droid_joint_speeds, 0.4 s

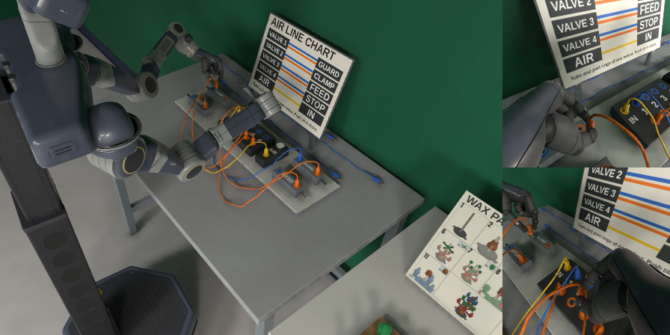R joints -24 51 24 53 25 -77 -14, 603 78 1003, -29 49 -82, 86 51 0, 2, tips 15 36 123, 17 60 124, 6 46 62, -10 44 55, -22 42 51. L joints 19 54 30 46 25 -91 -34, 618 332 990, -9 -57 -82, -99 16 0, 2, tips 16 -36 123, 16 -60 125, 7 -45 62, -10 -43 56, -22 -42 51. Torso joints 676. Base. Camera -66 -998 1980, 39 60 -70, 85 -53 1

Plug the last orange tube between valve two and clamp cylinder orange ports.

[-0.03, 0.01, -0.01, -0.04, -0.01, 0.04, 0.03, 1.00, 0.000, 0.000, 0.000, 0.000, 0.000, 0.000, 0.000, 0.000, 0.000, 0.000, 0.000, 0.000, 0.000, 0.000, 0.000, -0.02, -0.03, 0.02, 0.03, 0.00, 0.06, 0.05, 1.00, 0.000, 0.000, 0.000, 0.000, -0.003, 0.000, 0.000, 0.000, 0.000, 0.000, 0.000, 0.000, 0.000, 0.000, 0.000, 0.000, 0.000, 0.000, 0.000]
